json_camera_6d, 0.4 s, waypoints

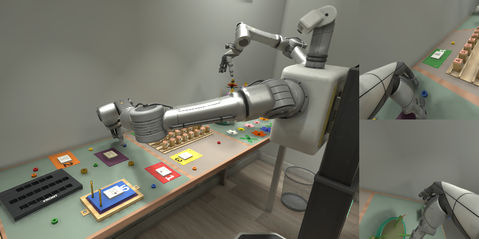R 278 -283 1461, -5 93 36, -31 -36 88, 104, tips 9 -10 133, 25 112 135, 7 113 135, -11 113 131. L -277 111 1185, 18 89 42, 29 36 -89, 23, tips 15 -23 122, 17 -77 123, 7 -47 80, -11 -44 71. Base. Camera 569, 5 -93 -36
{"right": {"position": [0.278, -0.283, 1.461], "rotation": [-0.950, 0.069, -0.306, -0.310, -0.362, 0.879], "gripper": 0.104, "thumb": [0.009, -0.010, 0.133], "index": [0.025, 0.112, 0.135], "middle": [0.007, 0.113, 0.135], "ring": [-0.011, 0.113, 0.131]}, "left": {"position": [-0.277, 0.111, 1.185], "rotation": [0.939, -0.282, 0.197, 0.294, 0.358, -0.886], "gripper": 0.023, "thumb": [0.015, -0.023, 0.122], "index": [0.017, -0.077, 0.123], "middle": [0.007, -0.047, 0.080], "ring": [-0.011, -0.044, 0.071]}, "base": [0.000, 0.000, 0.000]}

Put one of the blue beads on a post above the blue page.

{"right": {"position": [0.278, -0.283, 1.461], "rotation": [-0.950, 0.068, -0.306, -0.310, -0.362, 0.879], "gripper": 0.104, "thumb": [0.009, -0.010, 0.133], "index": [0.025, 0.112, 0.135], "middle": [0.007, 0.113, 0.135], "ring": [-0.011, 0.113, 0.131]}, "left": {"position": [-0.269, 0.123, 1.192], "rotation": [0.938, -0.288, 0.193, 0.294, 0.363, -0.884], "gripper": 0.014, "thumb": [0.016, -0.030, 0.121], "index": [0.018, -0.070, 0.123], "middle": [0.007, -0.047, 0.081], "ring": [-0.011, -0.044, 0.071]}, "base": [0.000, 0.000, 0.000]}
